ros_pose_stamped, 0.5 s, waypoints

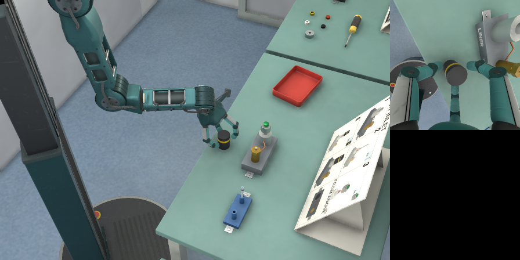R 433 -62 46, 30 -17 -94, -3 -98 17, 55, tips 0 -36 152, 31 18 152, -31 18 152. Base. Camera 85 -1066 1272, 16 65 -75, 95 -30 -5
pose: {position: {x: 0.4335, y: -0.0616, z: 0.0456}, orientation: {x: 0.985, y: 0.000, z: 0.151, w: 0.088}}
gripper: {position: 0.0554}
thumb: {thumb_x: 0.0000, thumb_y: -0.0360, thumb_z: 0.1524}
index: {index_x: 0.0309, index_y: 0.0179, index_z: 0.1524}
middle: {middle_x: -0.0313, middle_y: 0.0181, middle_z: 0.1524}
base: {forward: 0.0000, left: 0.0000, turn_left: 0.000}

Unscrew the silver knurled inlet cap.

pose: {position: {x: 0.4660, y: -0.0754, z: 0.1314}, orientation: {x: 0.972, y: -0.213, z: 0.093, w: 0.043}}
gripper: {position: 0.0555}
thumb: {thumb_x: 0.0000, thumb_y: -0.0353, thumb_z: 0.1523}
index: {index_x: 0.0305, index_y: 0.0177, index_z: 0.1523}
middle: {middle_x: -0.0309, middle_y: 0.0180, middle_z: 0.1523}
base: {forward: -0.0001, left: 0.0000, turn_left: 0.000}
